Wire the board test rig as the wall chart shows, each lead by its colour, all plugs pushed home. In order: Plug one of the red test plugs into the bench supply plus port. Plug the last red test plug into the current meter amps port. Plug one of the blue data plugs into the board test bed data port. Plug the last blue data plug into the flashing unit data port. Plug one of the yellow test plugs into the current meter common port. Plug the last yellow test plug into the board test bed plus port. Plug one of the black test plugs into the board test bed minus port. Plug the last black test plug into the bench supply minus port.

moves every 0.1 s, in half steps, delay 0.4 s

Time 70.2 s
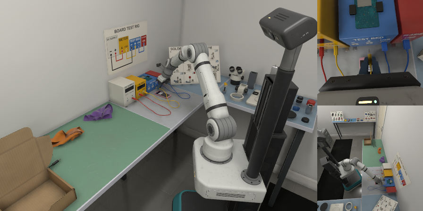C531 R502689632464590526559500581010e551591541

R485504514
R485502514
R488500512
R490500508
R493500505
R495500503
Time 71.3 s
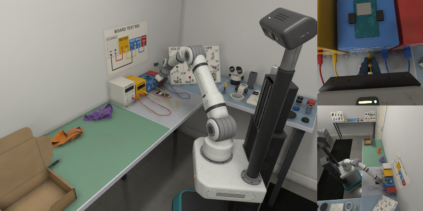C531 R497689636464590526559500581010e548595544

R484502511
R484502511
R481502513
R484502511
hold
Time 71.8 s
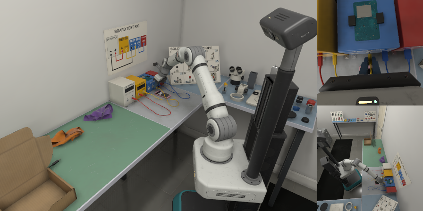C531 R496689637464590525559500581010e548596544

hold
R495502503
R502502498
R505502497
hold
hold
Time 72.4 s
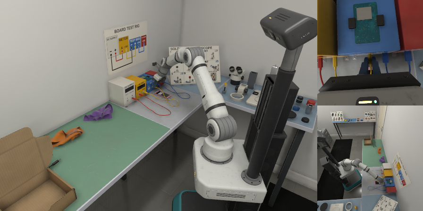C531 R495689638465590525559501581010e547598545

R502500498498500498517
hold
R500500500
R500500500500500500500
hold
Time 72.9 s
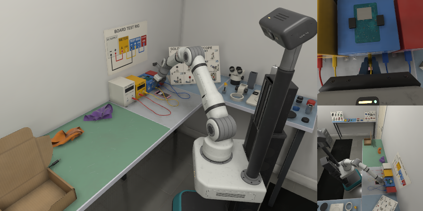C531 R495689638463589526559500581010e547597545

hold
hold
hold
R500496500
R500486500e500488500
